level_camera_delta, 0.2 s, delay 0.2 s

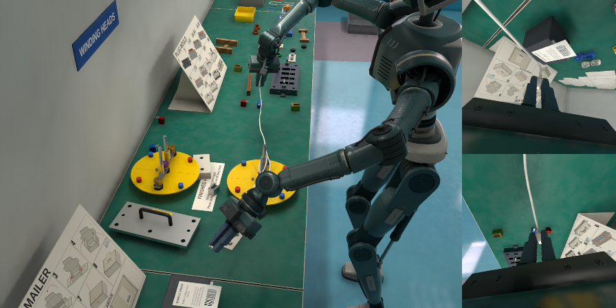R 112 937 1703, -12 96 27, -99 -9 -12, 10. L -40 947 868, -66 63 -41, 52 -1 -85, 10. Base. Camera 1135, 0 60 80, 100 0 0

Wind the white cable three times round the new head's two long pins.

R445580513477488513490 L427436549494506511490 B500500500
